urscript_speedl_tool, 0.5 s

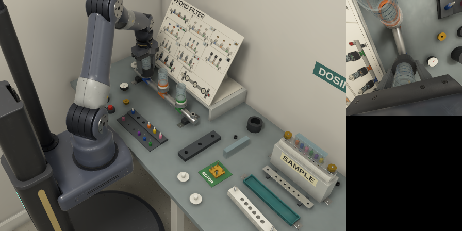R -121 995 1297, 0 100 0, -75 0 -66, 58. Base. Camera 1892, 0 70 71, 100 1 0

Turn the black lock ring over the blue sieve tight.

speedl(in_tool([0.000, 0.000, 0.000, 0.00, 0.00, 0.00]), a=5)
rq_move(91)
set_base([0.000, 0.000, 0.000])
